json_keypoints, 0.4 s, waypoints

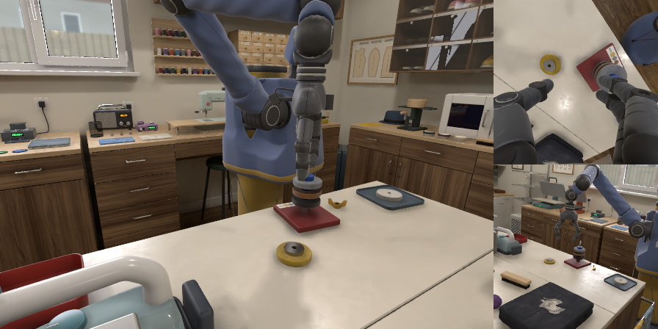R 571 -627 1059, 1 -1 -100, -49 87 -1, 79, tips 0 -52 176, 15 50 178, -15 50 178. Base. Camera 920 -1145 1242, -69 67 -29, 69 72 1
{"arm": {"points": [570.3, -626.1, 1179.1, 595.6, -670.6, 1059.7, 546.5, -584.1, 1058.5], "thumb": [0.0, -51.8, 176.5], "index": [15.2, 50.1, 178.1], "middle": [-15.2, 50.2, 177.9]}, "base": [0.0, 0.0, 0.000]}

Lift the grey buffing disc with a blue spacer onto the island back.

{"arm": {"points": [539.4, -564.8, 1208.7, 563.7, -608.7, 1088.8, 514.4, -521.9, 1088.6], "thumb": [0.0, -52.1, 176.5], "index": [15.2, 50.4, 178.1], "middle": [-15.2, 51.0, 177.9]}}
